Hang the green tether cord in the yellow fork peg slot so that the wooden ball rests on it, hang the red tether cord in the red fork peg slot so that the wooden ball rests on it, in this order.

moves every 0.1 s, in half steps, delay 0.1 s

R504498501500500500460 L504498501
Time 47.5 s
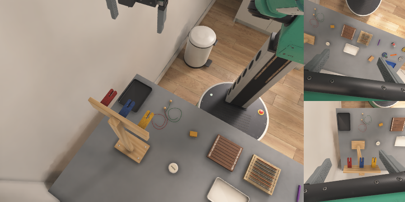C567 R490597344500600500592500461110e581557328 L607598301501600500592499462110e697557280

R505502503500500500460 L508498500
R507508504500500500460 L513498497
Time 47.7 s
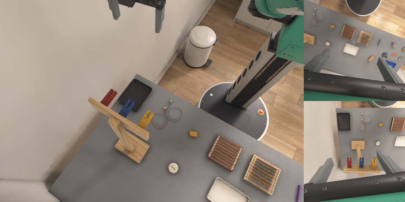C567 R490597344500600500592500461089e581557328 L607598301501600500592499462110e697557280

R509522505500500500460 L527498493
R514536504500500500469 L539498488
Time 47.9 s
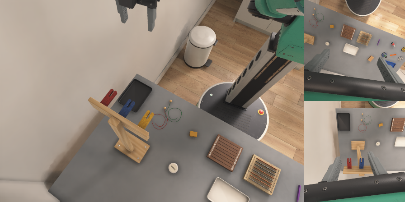C567 R490599345500600500592500461050e581558327 L609598301501600500592499462110e698557280

R519554505 L552500483
R523570508499498502500e516522477 L560500479e554508485
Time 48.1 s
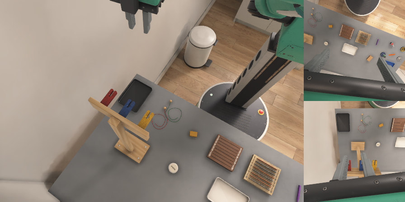C567 R491604345500600500592500461029e582559326 L613598299501600500592499462110e701558278

R526586511e516524477 L564498478e559508487
R527592514e515528475 L564498478e557510488
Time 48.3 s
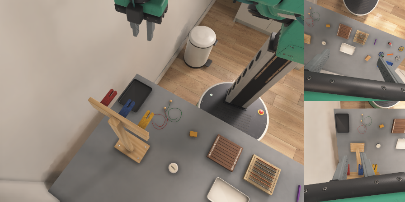C567 R494612346499600500592501462029e584561324 L619598296501600500592499462110e707558277

R527598514e512532472 L559498481
R528600512e509534473 L552498483
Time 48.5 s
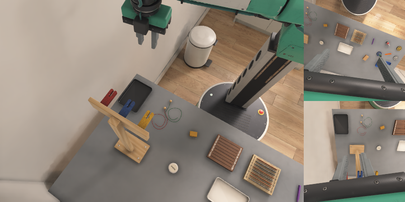C567 R497623347499600500592501462029e586564321 L626598294501600500592500462110e714559276

R526600511500498500500e505536474 L539498486
R525600513e500536475 L527500491
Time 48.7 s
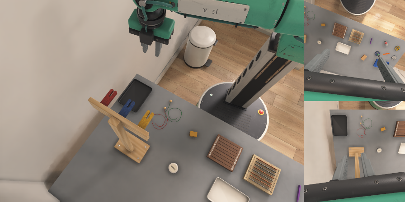C567 R499634348499600500593501462029e587567318 L631598292501600500592499462110e719560275

R525600513e498536477 L513498497
R527600514e495536480 L506498502
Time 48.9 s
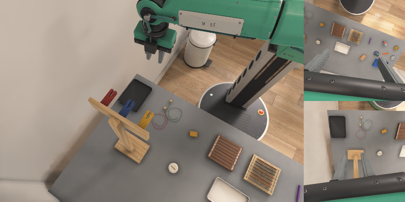C567 R502644349499600500593501463029e587570316 L633598291501600500592499462110e722561274

R527598514
R525600513500498500500
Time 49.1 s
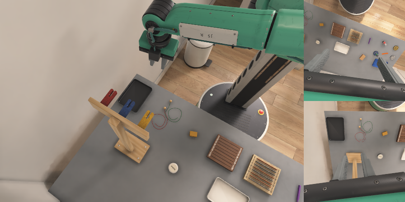C567 R505655350500600500593500463029e587574314 L633598291501600500592499462110e723561274

R525600513
R525598513e482540483
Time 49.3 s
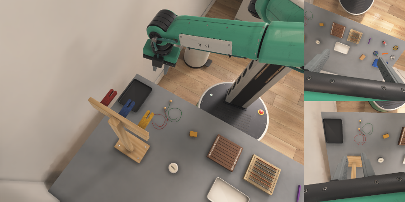C567 R507666351500600500593500463029e586578312 L633598291501600500592499462110e723561274

R525598513e479540484
R527600514e477544486
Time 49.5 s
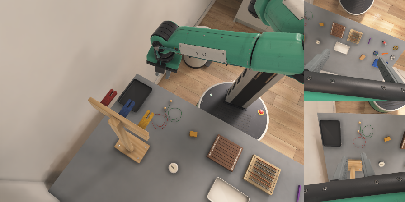C567 R510677353500600500593500464029e584582310 L633598291501600500592499462110e723561274

R527600514500498500500e475554485
R526598511
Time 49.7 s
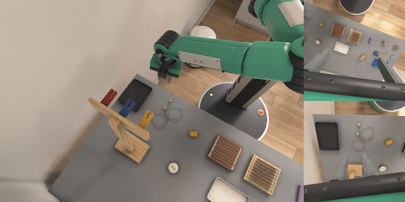C567 R513688354500600500593500464029e581587308 L633598291501600500592499462110e723561274

R526598511
R527600514
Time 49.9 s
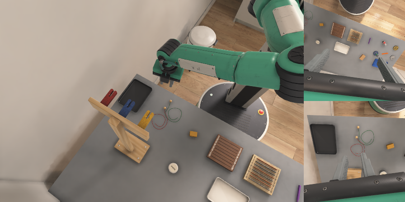C567 R515698355500600501593500464029e579593307 L633598291501600500592499462110e723561274

R525600513498498499500
R526598511
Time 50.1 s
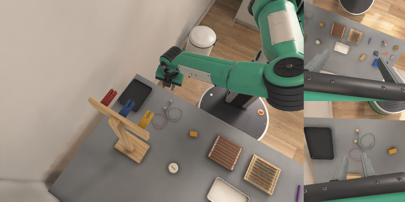C567 R518709356500600501593500464029e576600305 L633598291501600500592499462110e723561274

R524598513
R522596510e483574495
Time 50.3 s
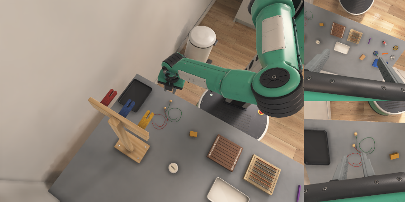C567 R521720357500600500594500465029e574608304 L633598291501600500592499462110e723561274

R517590507
R513582506
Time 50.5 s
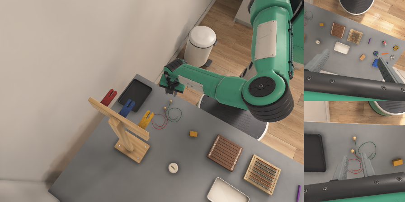C567 R523730358501600500594500465029e572616303 L633598291501600500592499462110e723561274

R509568505
R505552503
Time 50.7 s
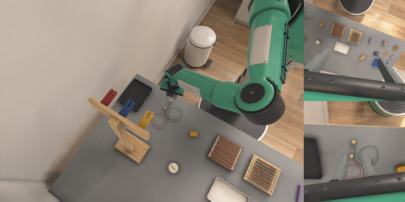C567 R524739359501600500594500465029e570624303 L633598291501600500592499462110e723561274

R503534503
R501522502
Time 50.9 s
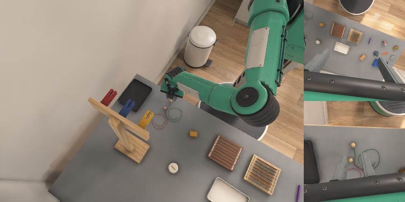C567 R524744359501600500594500465029e570629304 L633598291501600500592499462110e723561274

R502510501
hold
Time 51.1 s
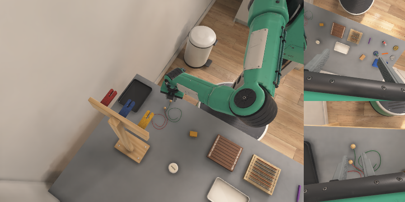C567 R524746359500600500594500465029e569631304 L633598291501600500592499462110e723561274

hold
R501498502
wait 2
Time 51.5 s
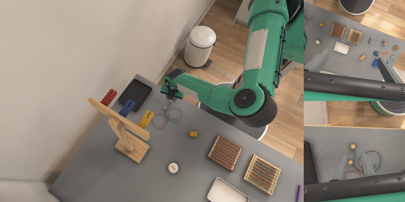C567 R524746359500600500594500465029e569631304 L633598291501600500592499462110e723561274

R501498502 L503498505
R503496503
hold
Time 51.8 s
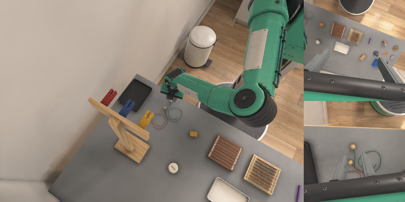C567 R524746359500600500594500465029e569632304 L633598291501600500592499462110e723561274

R501498502 L503498503
hold
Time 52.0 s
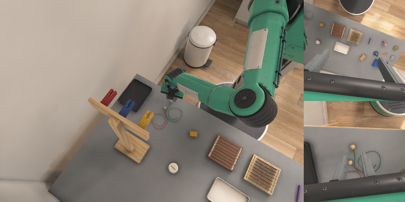C567 R524746359500600500594500465029e570631304 L633598291501600500592499462110e723561274

R501500502
R501506504
R501514504
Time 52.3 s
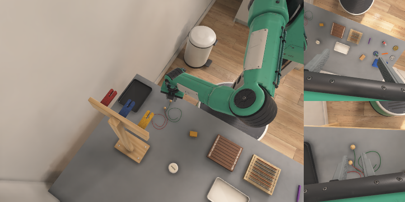C567 R524746359500600500594500465029e569632304 L633598291501600500592499462110e723561274

R500528506499498502500
R498536508e510548503
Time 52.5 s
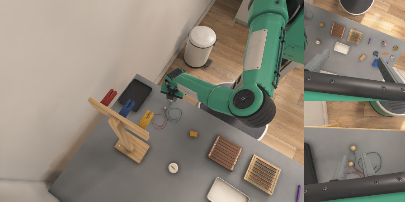C567 R524748360500600500594500465029e569633304 L633598291501600500592499462110e723561274

R500540508e518558503
R500536506e514548504
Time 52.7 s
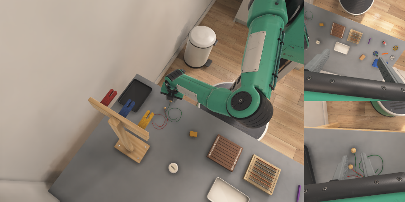C567 R524752360500600500594500466029e570638304 L633598291501600500592499462110e723561274

R503526503e507530504
R501514502
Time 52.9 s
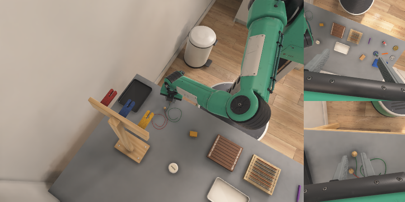C567 R524756361500600500594500466029e571643305 L633598291501600500592499462110e723561274

hold
hold
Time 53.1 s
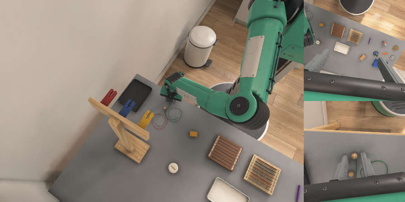C567 R524758361500600500594500466029e572645305 L633598291501600500592499462110e723561274

hold
R502500501
hold
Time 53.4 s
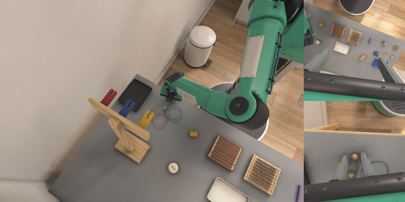C567 R524758361500600500594500466029e571645305 L633598291501600500592499462110e723561274

R502504501
R502506501
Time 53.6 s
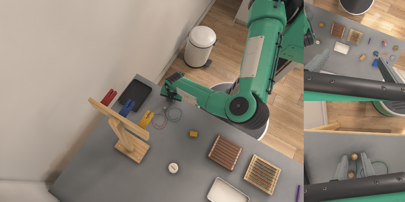C567 R524758361500600500594500466029e572645305 L633598291501600500592499462110e723561274

R502506501501502498500
hold
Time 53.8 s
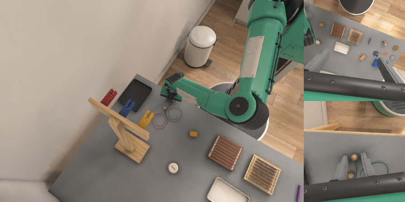C567 R524759361500600500594500466029e572646305 L633598291501600500592499462110e723561274

R501500502500500500500
hold
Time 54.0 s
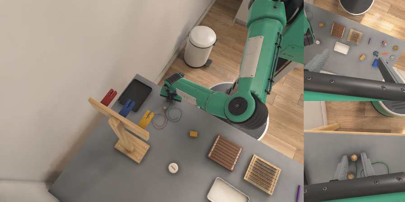C567 R524760361500600500594500465029e571646305 L633598291501600500592499462110e723561274

R502498501500500500470
hold
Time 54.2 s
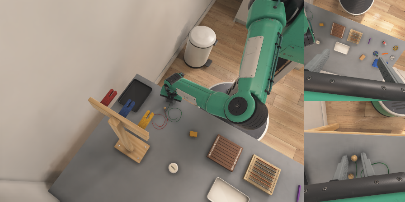C567 R524760361500600500594500465029e571646305 L633598291501600500592499462110e723561274

hold
hold
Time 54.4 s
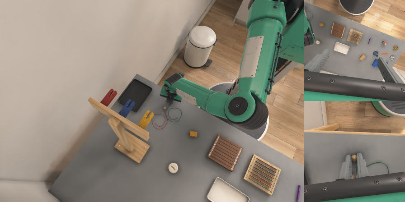C567 R524760361500600500594500465012e571646305 L633598291501600500592499462110e723561274

R501496502
R501492502
R501484502
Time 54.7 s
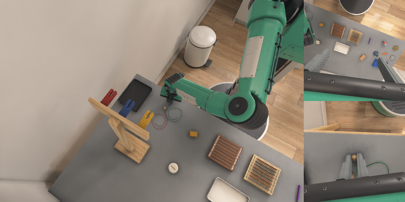C567 R524759361500600500594500465012e571646305 L633598291501600500592499462110e723561274

R502474501
R502462501498502501500
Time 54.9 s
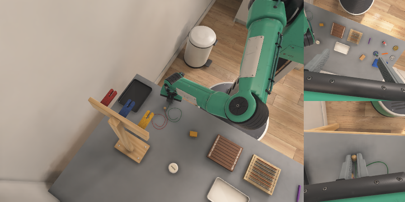C567 R524758361500600500594500465012e571645305 L633598291501600500592499462110e723561274

R499452502
R498442499498504501500
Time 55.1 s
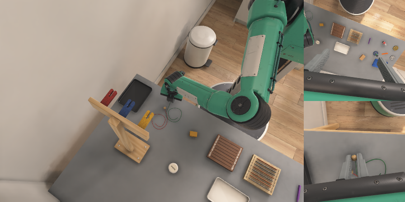C567 R525754361500600500594500465012e572642304 L633598291501600500592499462110e723561274

R499432498498504501500
R498422493498504501500
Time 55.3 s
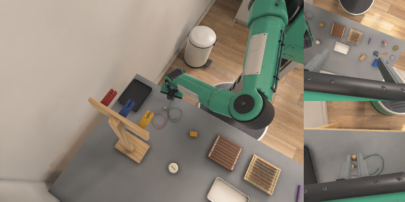C567 R524749360499600499593500464012e572638304 L633598291501600500592499462110e723561274

R495412488498504501500
R494404482496504501500
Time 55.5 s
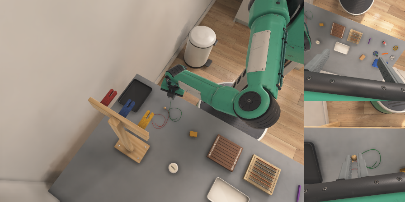C567 R524741360499600498593501462012e573631303 L633598291501600500592499462110e723561274

R493400480496506501500e517406498
R490398475496506501500
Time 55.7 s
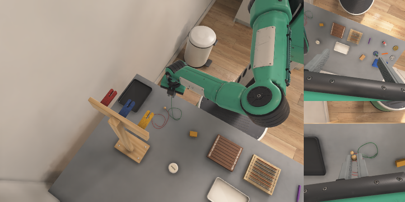C567 R523731358498600496592500461012e575623302 L633598291501600500592499462110e723561274

R487400470496506501500
R485402465498506501500
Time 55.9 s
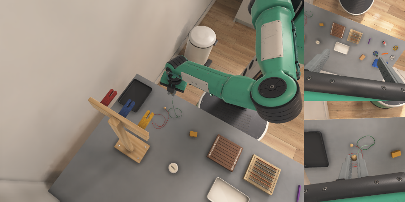C567 R522720355497600495591500459012e577612302 L633598291501600500592499462110e723561274

R482402460498506501500
R481402456496504501500
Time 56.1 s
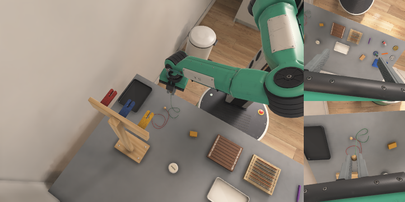C567 R520710351497600494590500457012e581604303 L633598291501600500592499462110e723561274

R481402454495504503500
R481404454495506503500e543442516
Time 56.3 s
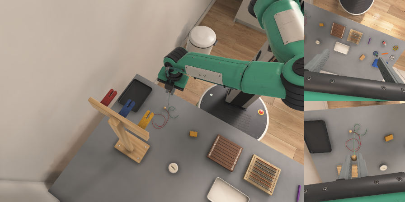C567 R518699346496600493589500455012e585596304 L633598291501600500592499462110e723561274

R480404451496506501500e533426525
R479404453498506501500e527422532
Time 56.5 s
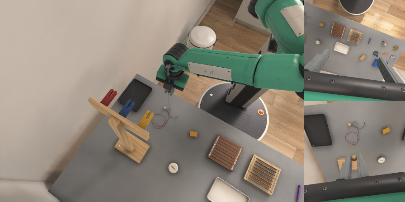C567 R516689341495599491588501453012e590590306 L633598291501600500592499462110e723561274

R479404453498504501500e524424535
R479406453496504501500e521428539
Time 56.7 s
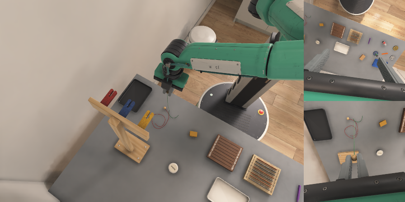C567 R513679335494599490587500451012e593581309 L633598291501600500592499462110e723561274

R479408453496506501500e512424547
R479412455496506501500e507424552
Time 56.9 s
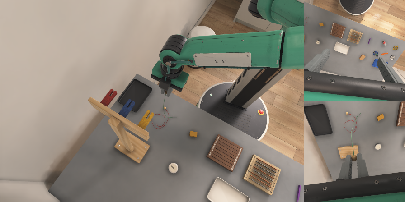C567 R511669330493599489587500450012e595573314 L633598291501600500592499462110e723561274

R480414457497504503500e501434550
R481424462498502501500e500452537
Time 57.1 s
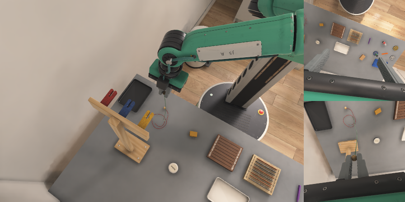C567 R509660325492599488585500448012e596564319 L633598291501600500592499462110e723561274

R483432464498502501500e500470525
R485444469498502501500e496474524
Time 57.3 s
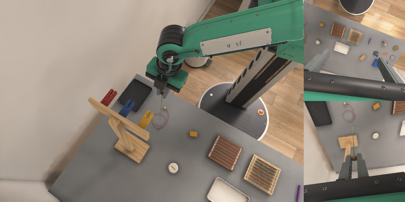C567 R507651321492599487585500447012e597559324 L633598291501600500592499462110e723561274

R486454474498502501500e492480521
R489462478e493490511
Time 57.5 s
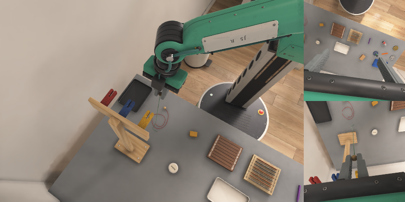C567 R505645317491599487585500447012e597556326 L633598291501600500592499462110e723561274

R492470485e496500501
R494478490e497502497
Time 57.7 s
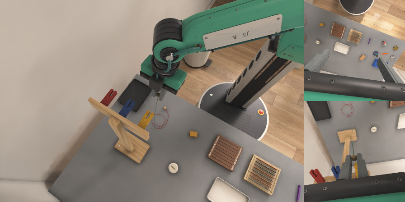C567 R503641314491599486584500446012e596554328 L633598291501600500592499462110e723561274

R498488493e495504497
R499494498
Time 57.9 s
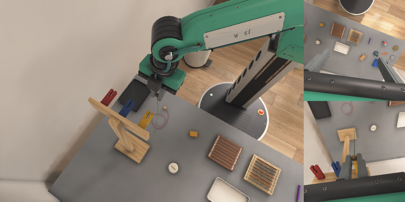C567 R502639313491599486584500446012e596554328 L633598291501600500592499462110e723561274

hold
hold
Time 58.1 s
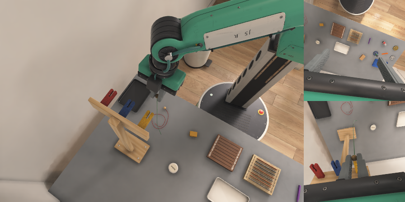C567 R502638312491599486584500446012e596554328 L633598291501600500592499462110e723561274

hold
hold
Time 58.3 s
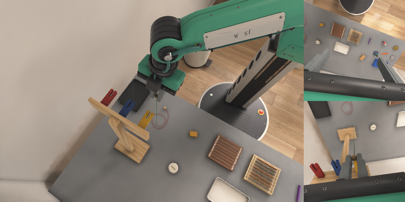C567 R502638312491599486584500446012e596554328 L633598291501600500592499462110e723561274

hold
hold
